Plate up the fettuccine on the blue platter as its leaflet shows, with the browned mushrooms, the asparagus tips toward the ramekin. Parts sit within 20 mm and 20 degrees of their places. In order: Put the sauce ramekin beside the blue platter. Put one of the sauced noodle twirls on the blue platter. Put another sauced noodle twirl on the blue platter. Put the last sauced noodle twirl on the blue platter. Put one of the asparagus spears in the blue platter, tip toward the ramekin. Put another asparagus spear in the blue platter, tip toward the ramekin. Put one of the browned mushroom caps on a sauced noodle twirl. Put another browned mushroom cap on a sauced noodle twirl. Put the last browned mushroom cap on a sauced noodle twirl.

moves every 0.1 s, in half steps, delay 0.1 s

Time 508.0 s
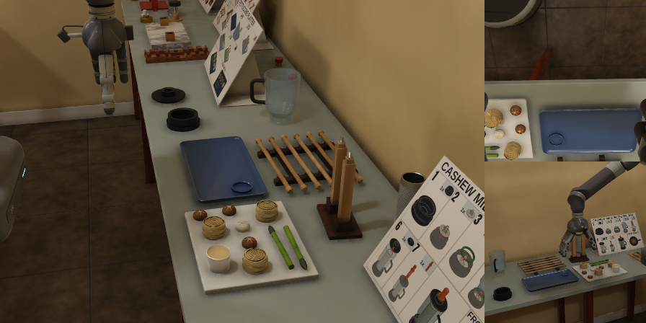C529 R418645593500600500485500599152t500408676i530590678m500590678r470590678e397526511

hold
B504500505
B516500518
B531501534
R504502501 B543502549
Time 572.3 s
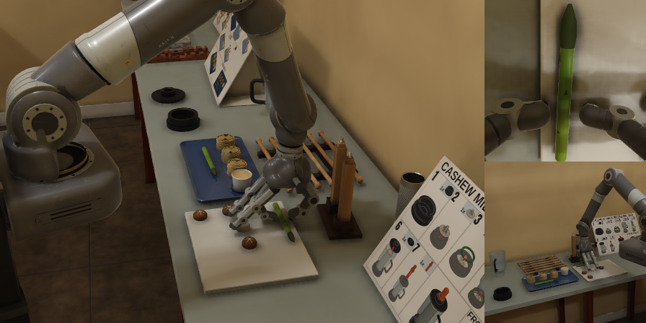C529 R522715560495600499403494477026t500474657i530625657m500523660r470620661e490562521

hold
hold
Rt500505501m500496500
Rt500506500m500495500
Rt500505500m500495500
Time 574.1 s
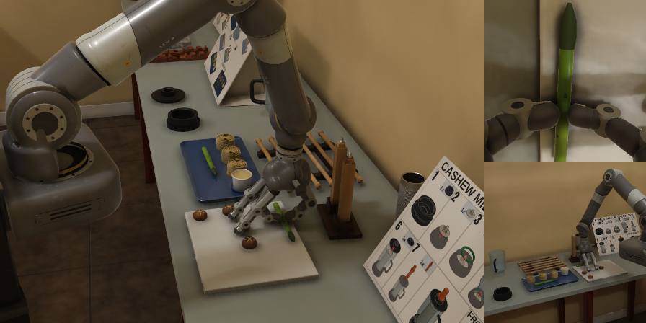C529 R522715560495600499403495477006t500483658i530613666m500512659r470615665e490563521

Ri500495503r500494504
R500492500i500495503r500495503
R500478500i500496503
R493460504
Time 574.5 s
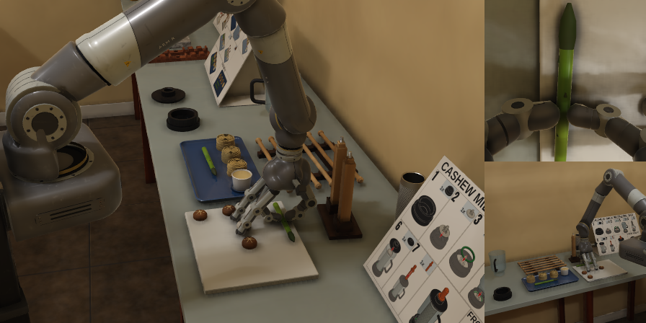C529 R522715560495600499403495477005t500483658i530608669m500512660r470609669e490562521

R482444513
R462448530
R438466552
R424484563499500499500t500502499i500501499r500499501
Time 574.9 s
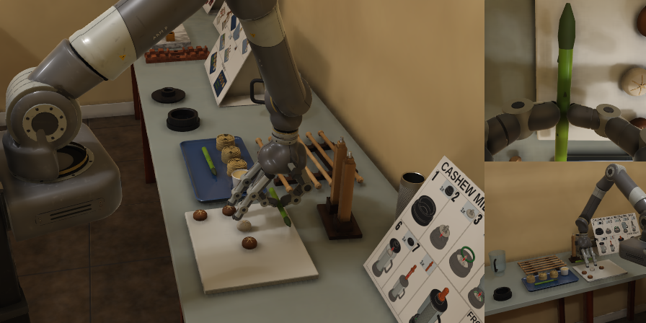C529 R515704565495600499403495477005t500483658i530606671m500512660r470607670e483553523

R419494566500500497500
R419498566
R422500569i500499500r500499500e460494558
R427500574501500499500e458498560
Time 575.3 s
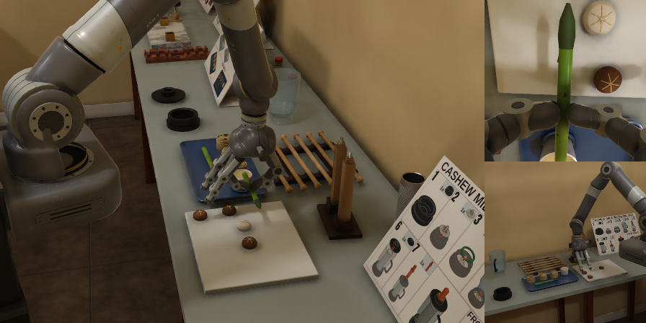C529 R500702578497600499403496477005t500483658i530607670m500512660r470606671e476550531

R429500579e460504556
R435500581
R440500584501500499500
R444500586
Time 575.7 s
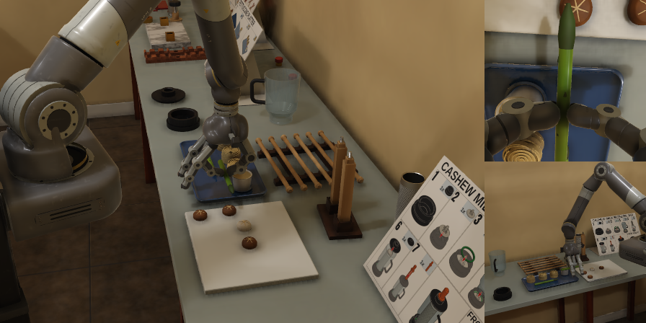C529 R484702595497600499403497478005t500483658i530605671m500512660r470605671e467551544

R449500590
R456500594500500497500
R457500595
R460500592
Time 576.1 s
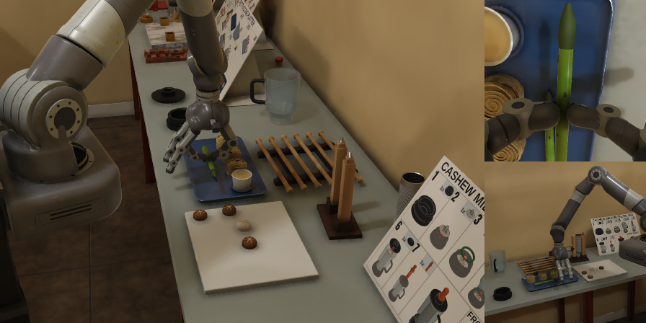C529 R473703615499600499402499478005t500483658i530605671m500512660r470605671e460556555

R466502584501500499500
R473502568
R479502550
R489502528
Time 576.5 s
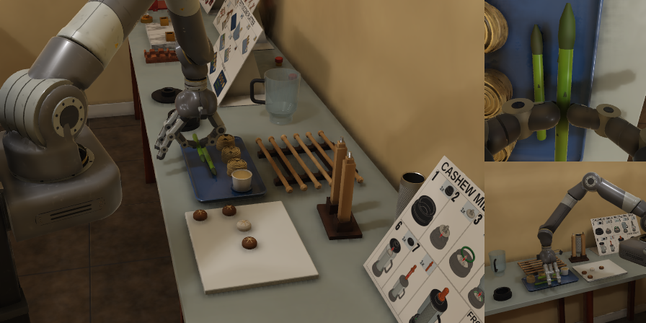C529 R466703633500600499402499478005t500483658i530605671m500512660r470605671e455563565

hold
hold
hold
R500502500501500499500
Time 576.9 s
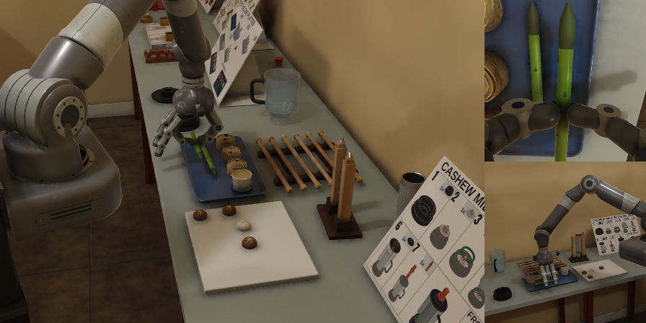C529 R464703637500600499402500478005t500483658i530605671m500512660r470605671e454565567

R500516500501498499500
R497532500
R499542499
R499540499
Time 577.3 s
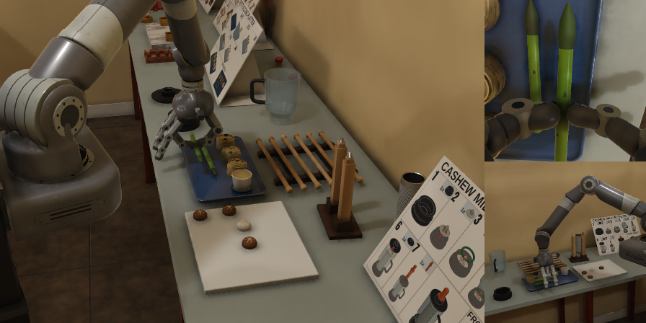C529 R464708637500600500403500477005t500483658i530605671m500512660r470605671e454569569

R500532500
R500524500m500497499
Rt500501500m500499500
R501502499t500499500m500501500
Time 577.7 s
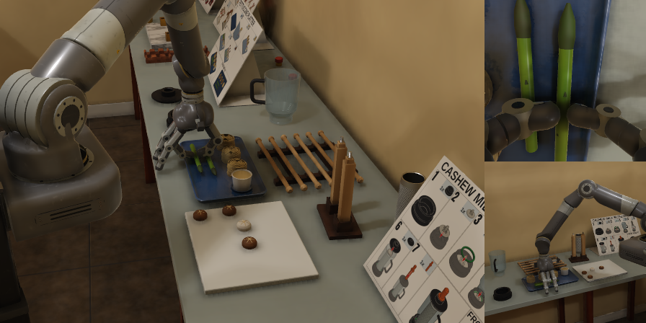C529 R464714637500600500403500477005t500483658i530605671m500512660r470605671e455572570

Rt500497500m500502500
Rt500496500m500504500
Rt500496500m500504500
Rt500498500i500509494m500505500r500509494
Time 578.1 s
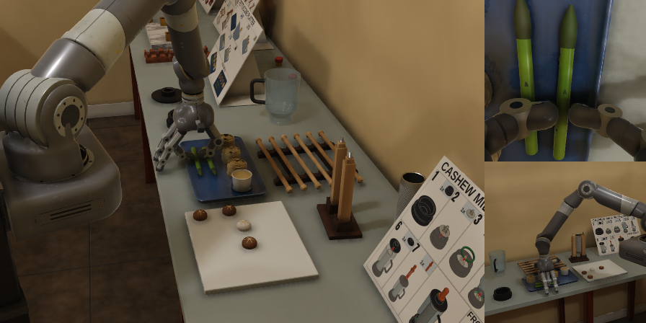C529 R464715637500600500403500477011t500480658i530605671m500514660r470605671e455573570

Ri500513491r500513491
Ri500513491r500513491
Ri500509493r500510493
Ri500507495r500507495
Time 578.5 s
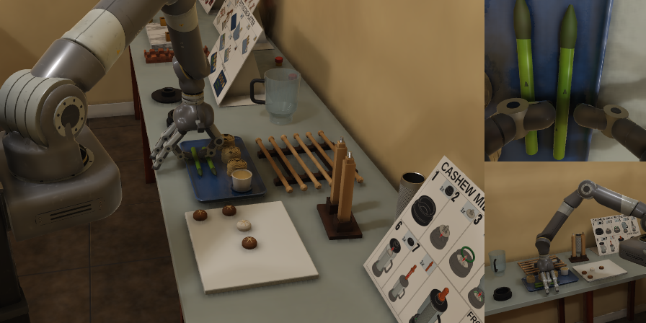C529 R464715637500600500403500477016t500479658i530617663m500518660r470617663e455573570

Ri500505496r500504496
Rr500502498
Ri500501499r500501499
hold
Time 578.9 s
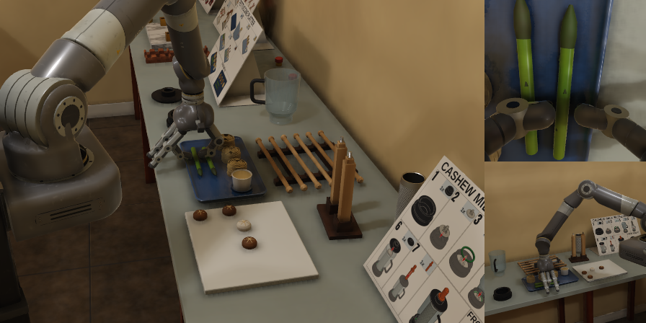C529 R464715637500600500403500477016t500479658i530624658m500519660r470621660e455573570

Rr500505496
hold
Rr500502498
hold
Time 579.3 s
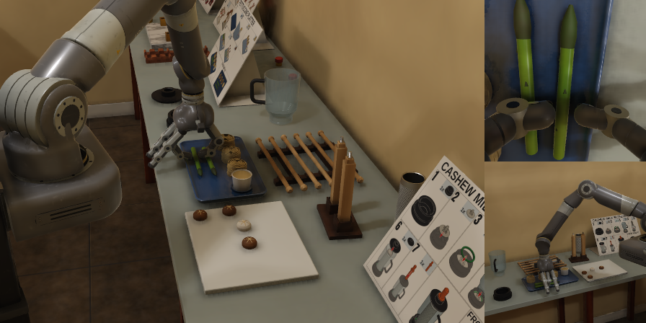C529 R464715637500600500403500477016t500479658i530625657m500519660r470625657e455573570

R500498500t500496500m500504500
R499486499t500488500m500513500
R500470494t500486501m500514500
R503456480
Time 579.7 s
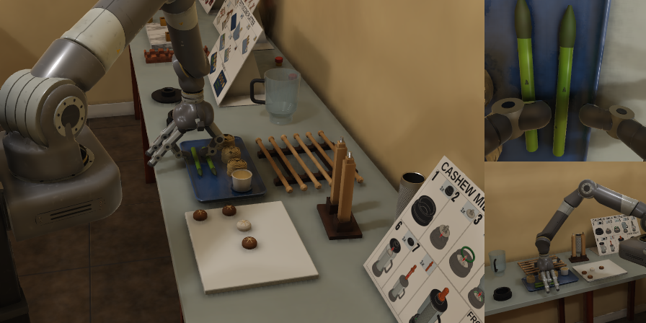C529 R464712636500600500403500477035t500470658i530625657m500529660r470625657e454570569

R505450460t500494501e498446467
R509460433500498503500e505440458
R513476409t500499500
R516490401
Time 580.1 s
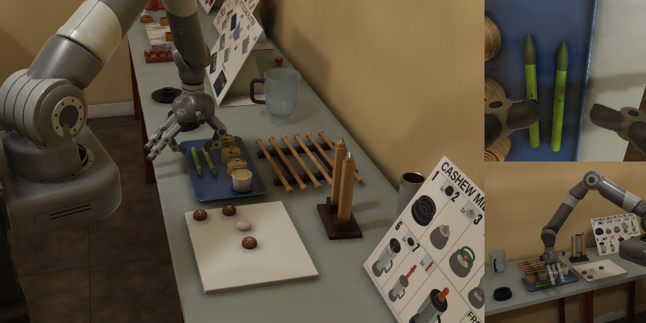C529 R465704625500600501403500476045t500464659i530625657m500533660r470625657e455561563

R514498399
R516500398
R520500399
R524500401
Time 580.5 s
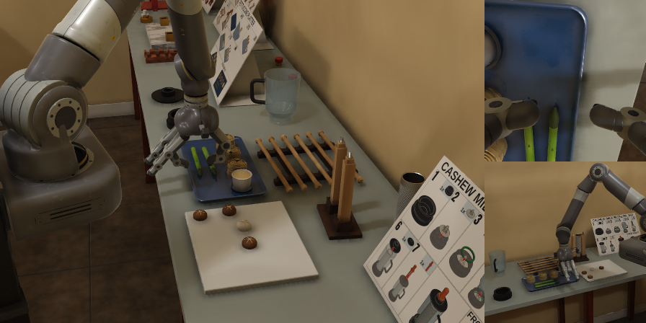C529 R469703603500600501403500476046t500464658i530625657m500533660r470625657e458551553

R527500401497500503500
R531500402
R536500403
R540500405
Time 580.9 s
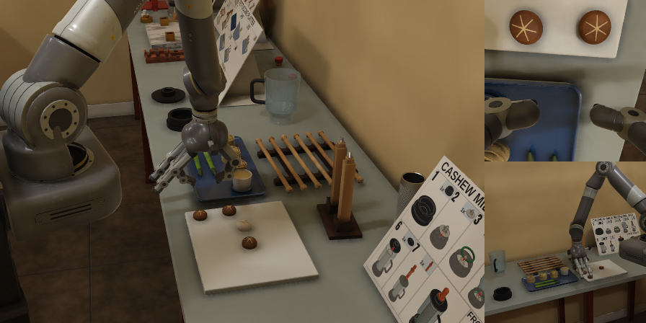C529 R476703579498600500403499476046t500464658i530625657m500533660r470625657e464544539

R543502408
R550502412500502503500
R554500413e532496439
R557500413499500501500
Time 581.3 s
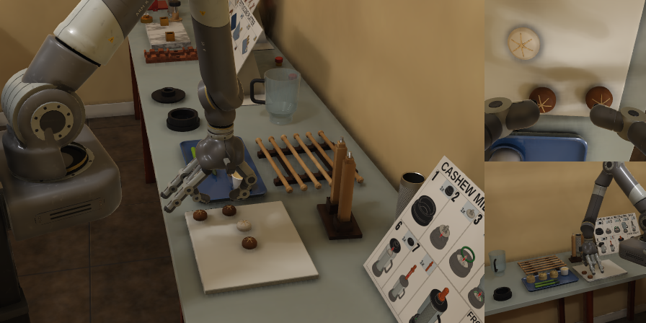C529 R485703561497600500403497477046t500464658i530625657m500533660r470625657e470543529

R556500414
R553502420
R547506429
R535508447
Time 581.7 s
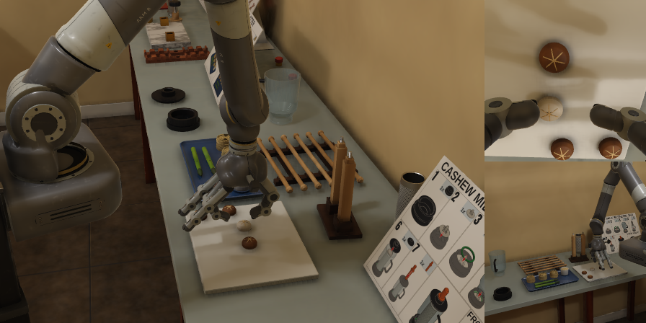C529 R498704541497600500403497476046t500464658i530625657m500533660r470625657e477543512

R522508466
R513504484
R504500496
hold
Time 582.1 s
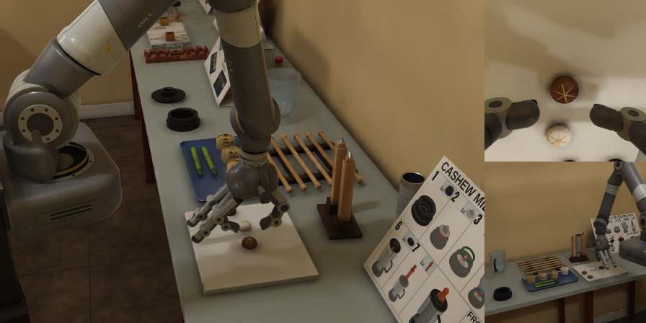C529 R502705537497600500403497476046t500464658i530625657m500533660r470625657e479544509

hold
R500514500
R499530499499500501500
R499540499
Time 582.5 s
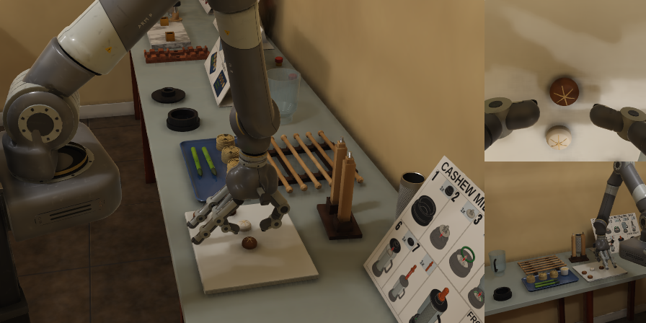C529 R501708536496600499403496476046t500464658i530625657m500533660r470625657e481546511

R500542500
R499534499
R500524500
R500512500
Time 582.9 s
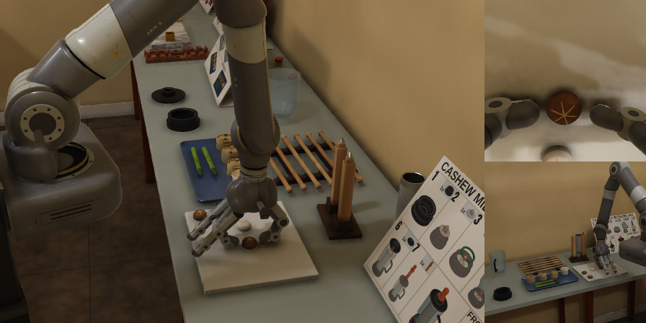C529 R501715536496600499403496476045t500464658i530625657m500533660r470625657e485552514

hold
Rt500506500m500491500
Rt500513500m500488500
Rt500513500m500488500
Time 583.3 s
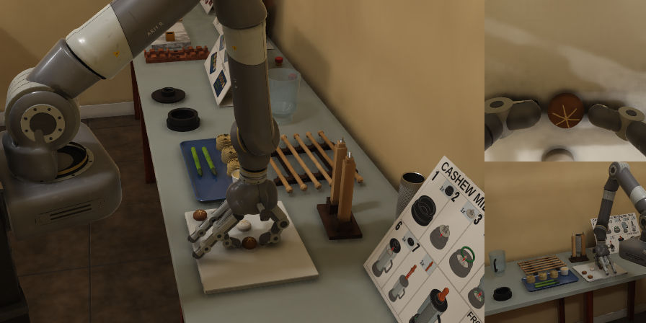C529 R502716536497600499403497476034t500469657i530625657m500527660r470625657e485552515

Rt500510501m500495500
Rt500497500i500499501m500498498r500499501
Rt500497499i500494505m500495497r500494505
Ri500493506m500494497r500493506
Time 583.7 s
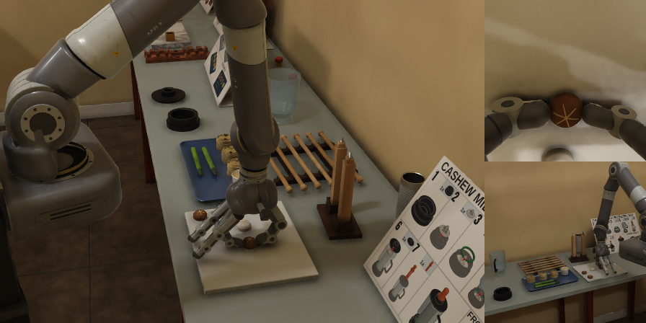C529 R501716536497600499403497476028t500473658i530624657m500525661r470625657e485552515

Rt500500499i500492506m500494498r500493506
R500502500t500501500i500492506r500492506
Ri500492506m500496499r500492506
Ri500492505
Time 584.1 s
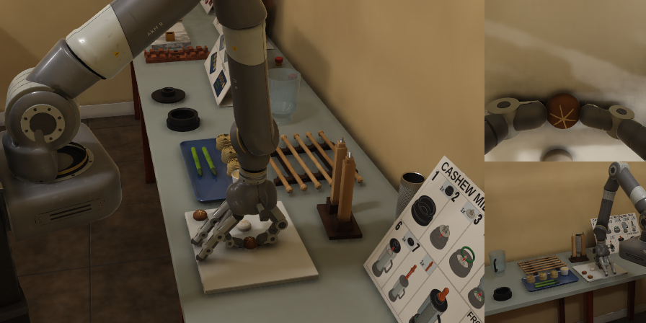C529 R501716536497600499403496476028t500471657i530615665m500523660r470615665e485552515

R500494500500502500500i500493505r500494504
R500480500
R500458503t500503499i500495503m500496499
R500434508r500497502
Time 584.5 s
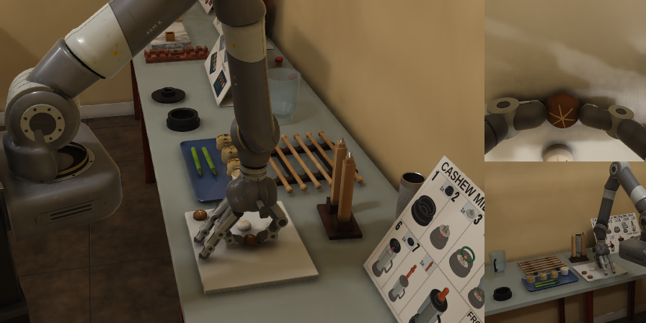C529 R501711537496600499403496477028t500471658i530607670m500522660r470609669e483549512

R498430531
R494442567
R491464595e475488543
R490484605
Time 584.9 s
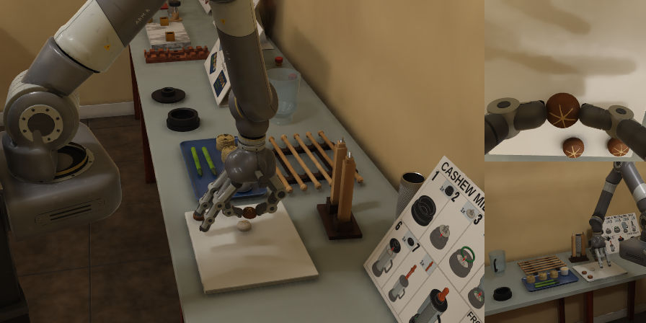C529 R500699547497600499403497477028t500471658i530606671m500522660r470607670e476542511

R489496609
R490500608
R490500608
R490500608
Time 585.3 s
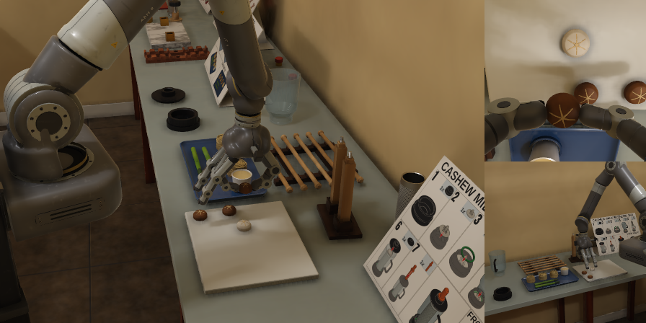C529 R498698570496600499403496477028t500471658i530606671m500522660r470607670e475545524

R490500608
R490500608
R490500608
R490502608
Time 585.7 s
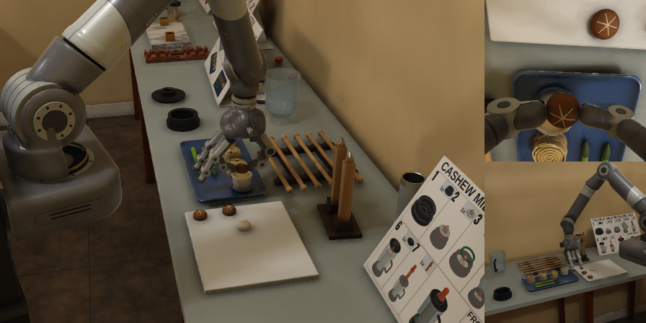C529 R496698594496600499403496477028t500471658i530606671m500522660r470607670e474551536

R490504605
R491504598
R495510576
R496518547
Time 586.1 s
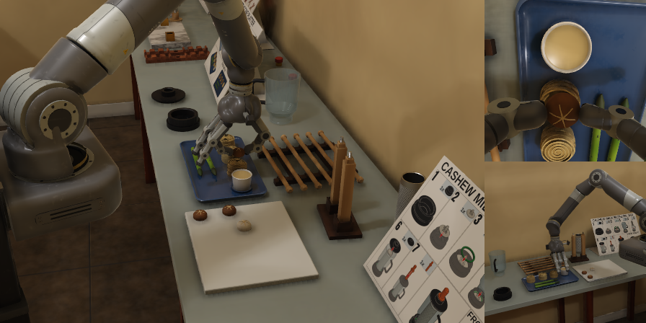C529 R494700618496600498403496477028t500471658i530606671m500522660r470607670e472563551

R497518520
R500508506
hold
hold
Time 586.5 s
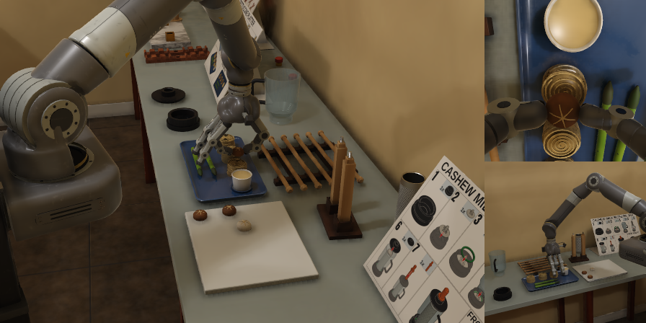C529 R494702621496600499403496477028t500471658i530606671m500522660r470607670e472566553

hold
R493508502
R489516503
R492520503501500499500
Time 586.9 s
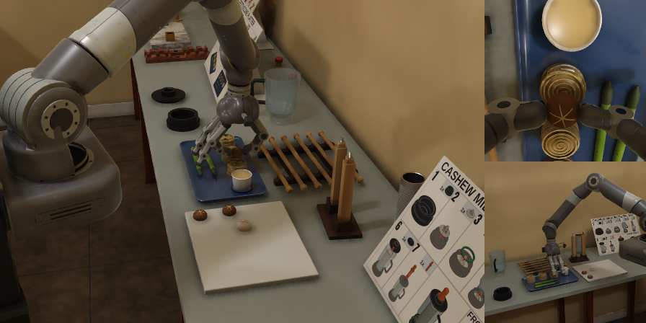C529 R493703621496600499403496477028t500471658i530606671m500522660r470607670e472566553

R499520501
R500520497
R501516499m500497499r500499500
R500510500t500501500m500499500r500499500
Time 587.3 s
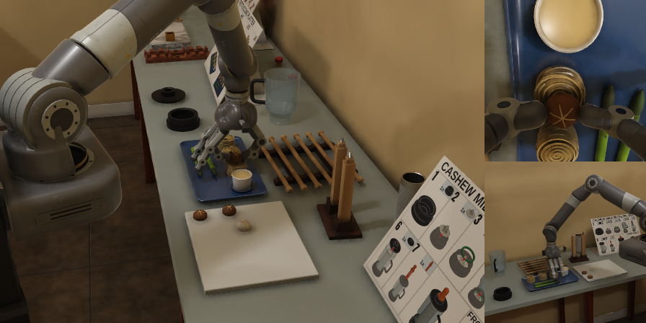C529 R492708621497600500403497477028t500471658i530606671m500522660r470607670e472568555

Rt500499500m500501500r500501500
Rt500498500m500502500r500501500
Rt500496500m500503500
Rt500495501m500504500
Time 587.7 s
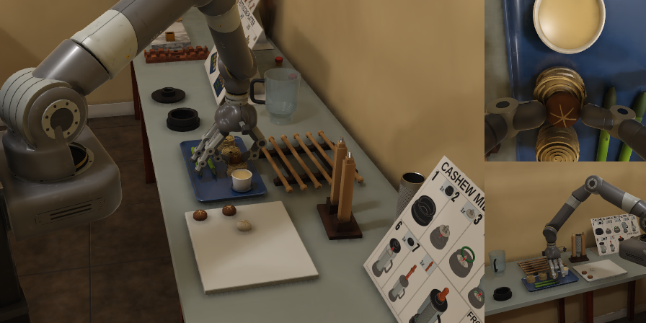C529 R492708621497600500403497477031t500470658i530606671m500524661r470607670e472569555

Rt500494500i500509494m500508499r500508494
Rt500497500i500513491r500512491
Ri500513491r500513490
Ri500510492r500510492
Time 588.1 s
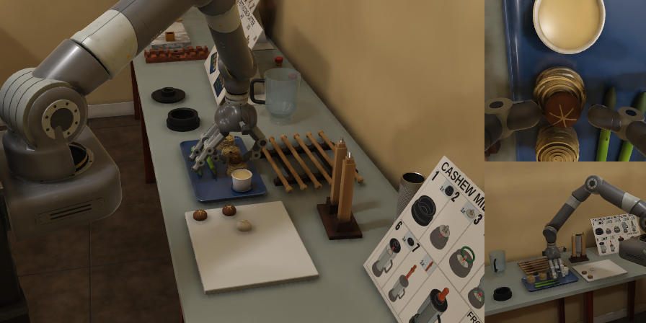C529 R492708621497600500403497477044t500465658i530617663m500532660r470617663e472569555

Ri500507495r500507495
hold
Ri500502498r500502498
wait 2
R501484499499498501500i500501499
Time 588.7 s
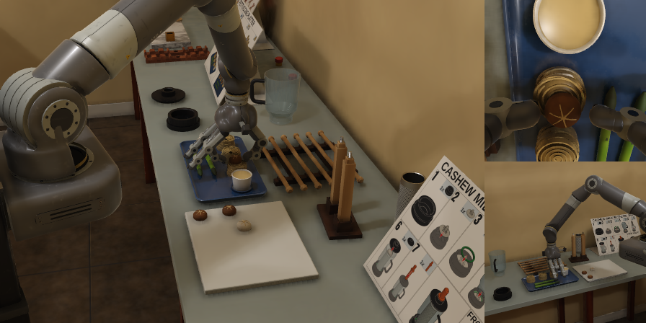C529 R492708621497600500403497477044t500465658i530624658m500533660r470624657e472569555

R501470496m500501500
R500458483500504500500e488464483
R497454460500508500500e487448470
R496464432500516500500e492444459
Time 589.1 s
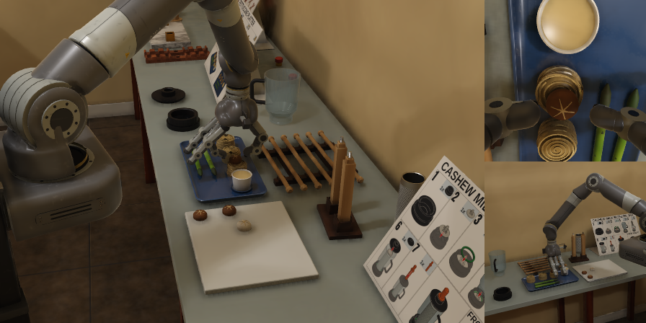C529 R492701619497600499402497479045t500465658i530624657m500533660r470624657e471561551

R497482408499524501500e495446453
R496496398499530501500
R493500398499532501500
R493500395499532501500
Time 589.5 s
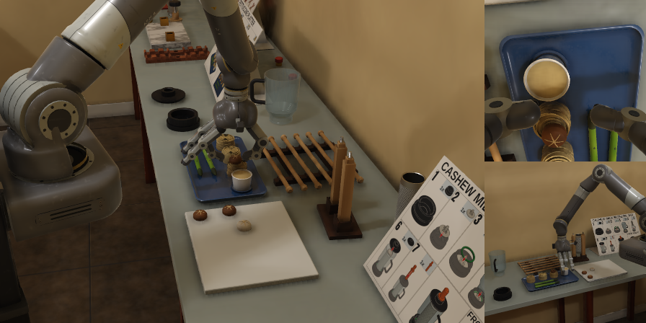C529 R491698602497600500400497494045t500465658i530624657m500534660r470624657e470553543

R494500397500532500500
R495504405500530500500
R495510417499526501500
R496516441499518501500
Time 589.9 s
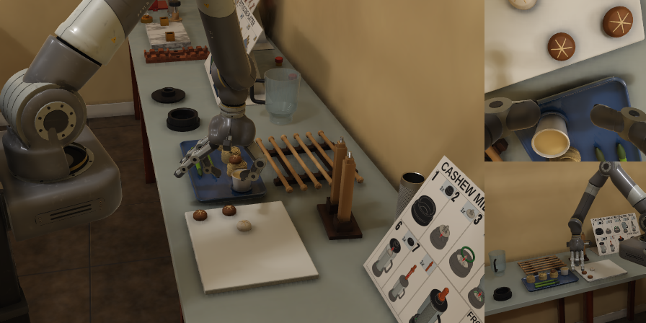C529 R490699577497600501402497521045t500465658i530624657m500534660r470624657e469544532

R498516462499510501500
R498510482
R500504494
R500500500500500500500
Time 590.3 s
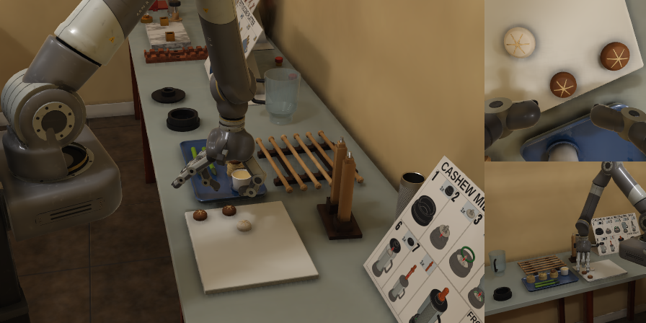C529 R489701570496600501404496528045t500465658i530624657m500534660r470624657e470544531

hold
R500502500
R500518500
R499536501499502499500
R499552501
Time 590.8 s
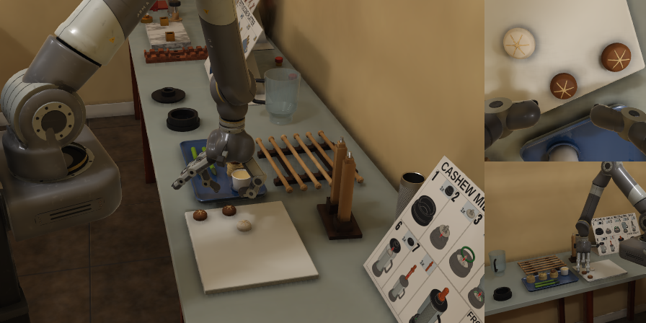C529 R489704570496600501404496528045t500465658i530624657m500534660r470624657e471547534

R499556501501500499500
R500546500
R501530499
R500514500
